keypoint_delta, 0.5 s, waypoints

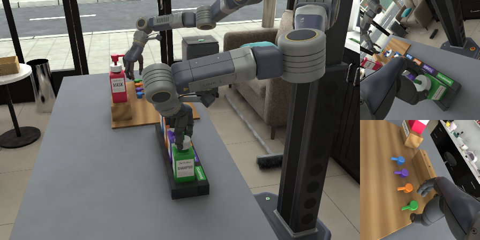R -229 570 1563, 0 100 0, -53 0 -85, 53, tips 15 13 124, 24 81 125, 6 81 125, -10 40 66, -22 39 59. L -8 476 790, -1 100 1, -29 1 -96, 34, tips 16 -21 124, 24 -70 125, 6 -71 125, -10 -43 56, -22 -42 51. Base. Camera 627, -2 46 89, 100 3 0

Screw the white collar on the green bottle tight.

R500500500500500500499500501t500500500i500500500r500500499l500500500 L499500500496499517508499479t500482496i499509498m500509497r500501500l500500500 B500500500
